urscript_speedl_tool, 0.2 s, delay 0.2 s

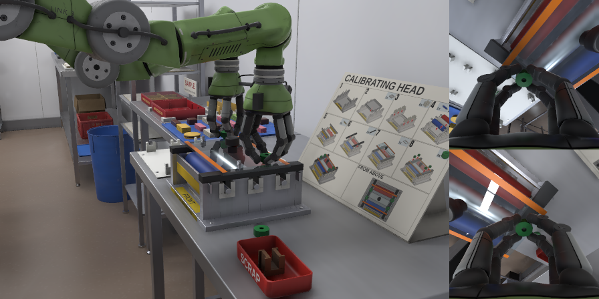R 85 265 899, -1 100 0, 84 0 -54, 7, tips 18 -12 146, 18 11 147, -18 12 146, -18 -11 146. L 4 265 1104, -1 100 0, -48 -1 -88, 6, tips 18 11 147, 18 -11 147, -18 -11 146, -18 12 146. Base. Camera 381, 0 27 96, 100 0 0

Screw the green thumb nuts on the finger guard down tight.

speedl(in_tool([-0.003, 0.000, 0.002, 0.01, 0.00, 2.09]), a=5) # right
rq_move(255) # right
set_thumb([0.000, 0.012, -0.004]) # right
set_index([0.000, -0.008, -0.003]) # right
set_middle([0.000, -0.016, -0.005]) # right
set_ring([0.000, 0.012, -0.005]) # right
speedl(in_tool([0.003, 0.000, 0.001, 0.02, 0.02, 2.13]), a=5) # left
rq_move(255) # left
set_thumb([0.000, 0.000, 0.000]) # left
set_index([0.000, 0.007, -0.004]) # left
set_middle([0.000, 0.006, -0.003]) # left
set_ring([0.000, -0.006, -0.003]) # left
set_base([0.000, 0.000, 0.00])
